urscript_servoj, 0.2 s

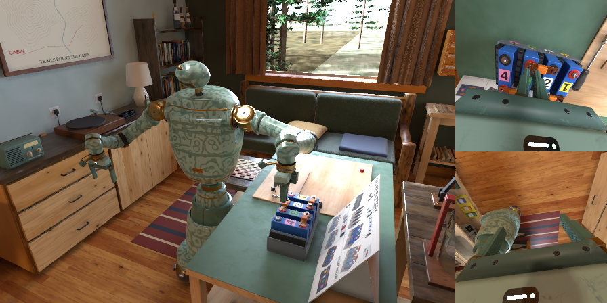R joints 13 52 6 116 164 164 124, 376 -430 48, -9 -1 -100, 0 -100 0, 110. L joints 56 75 -31 96 133 -137 150, 450 504 174, 0 1 -100, -100 9 0, 9. Torso joints 306. Base. Camera 1414 668 802, -85 -34 -41, -36 93 -2
servoj([0.2194, 0.9044, 0.1029, 2.0176, 2.8654, 2.8691, 2.1603]) # right
rq_move(0) # right
servoj([0.9832, 1.3157, -0.5462, 1.6668, 2.3212, -2.3956, 2.6244]) # left
rq_move(234) # left
set_torso([0.306])
set_base([0.000, 0.000, 0.0000])

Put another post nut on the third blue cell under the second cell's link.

servoj([0.9649, 1.3029, -0.5414, 1.6671, 2.2934, -2.3754, 2.6145]) # left
rq_move(254) # left
set_base([0.000, 0.000, -0.0001])
